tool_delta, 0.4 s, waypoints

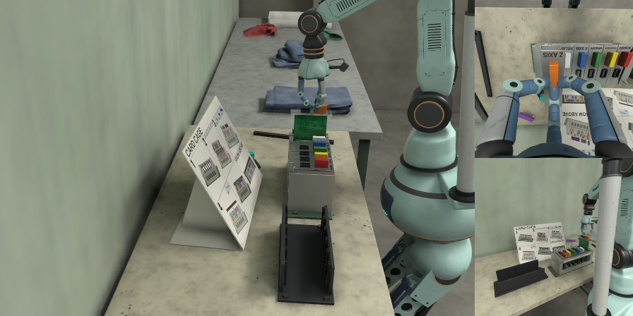R 241 571 1610, 8 100 -6, -57 0 -82, 5, tips 0 -13 142, 10 7 143, -5 4 141. Base. Camera 1668, 0 42 91, 100 -1 0

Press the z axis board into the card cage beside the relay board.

R496500541500500500538t502538466i461470439m528483473 B500500500
